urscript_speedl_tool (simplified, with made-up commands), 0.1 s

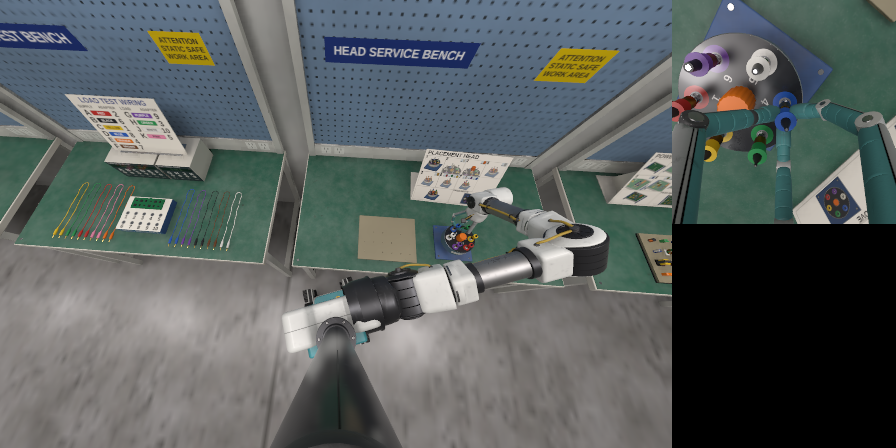R 597 1042 389, 0 100 0, 1 0 100, 10, tips 0 -10 199, 11 7 199, -10 5 199. Base. Camera 1179, -1 93 36, 100 1 0

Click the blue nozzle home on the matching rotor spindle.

speedl(in_tool([0.004, 0.003, 0.018, 0.00, 0.00, 0.00]), a=5)
rq_move(227)
set_thumb([0.000, 0.000, 0.000])
set_index([-0.021, -0.005, -0.011])
set_middle([0.009, 0.003, -0.005])
set_base([0.000, 0.000, 0.00])
